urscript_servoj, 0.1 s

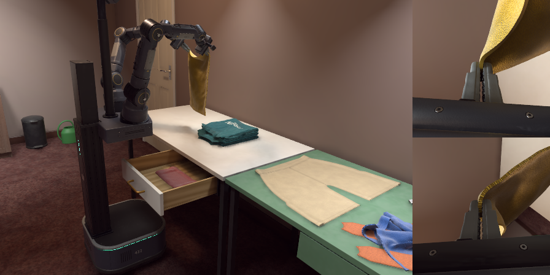R joints -14 9 -4 87 20 41 67, 561 -127 1327, 65 55 -53, -64 0 -77, 3. L joints 19 27 72 86 -78 71 -35, 561 102 1329, 77 0 -64, -64 0 -77, 3. Torso joints 590. Base. Camera -581 -1799 1491, 53 78 -33, 83 -56 2
servoj([-0.2377, 0.1622, -0.0655, 1.5138, 0.3420, 0.7070, 1.1615]) # right
rq_move(248) # right
servoj([0.3232, 0.4688, 1.2522, 1.5001, -1.3589, 1.2354, -0.6040]) # left
rq_move(248) # left
set_torso([0.590])
set_base([0.000, 0.000, 0.0000])

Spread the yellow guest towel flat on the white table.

servoj([-0.2417, 0.1649, -0.0652, 1.5119, 0.3352, 0.7072, 1.1685]) # right
rq_move(255) # right
servoj([0.3312, 0.4672, 1.2551, 1.5019, -1.3569, 1.2299, -0.6068]) # left
rq_move(255) # left
set_base([0.023, 0.034, 0.0018])
